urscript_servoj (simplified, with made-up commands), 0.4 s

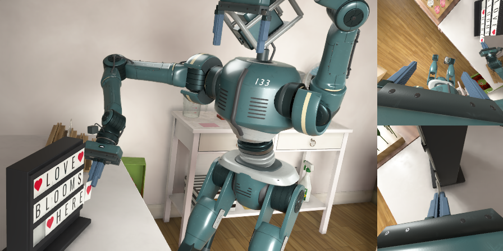R joints 91 65 -118 115 -136 32 -129, 507 -244 97, 61 28 -74, 42 -91 0, 2. L joints 160 13 -132 68 -25 106 -143, 399 120 556, 0 0 -100, 0 -100 0, 110. Torso joints 387. Base. Camera 1288 646 637, -78 -56 -28, -61 79 11
right: servoj([1.5958, 1.1405, -2.0511, 2.0019, -2.3718, 0.5592, -2.2490])
right: rq_move(250)
left: servoj([2.7881, 0.2311, -2.3060, 1.1842, -0.4310, 1.8504, -2.4901])
left: rq_move(0)
set_torso([0.387])
set_base([0.000, 0.000, 0.0000])

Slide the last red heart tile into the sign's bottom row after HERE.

right: servoj([1.6230, 1.1183, -2.0824, 1.9849, -2.3696, 0.5478, -2.2320])
right: rq_move(255)
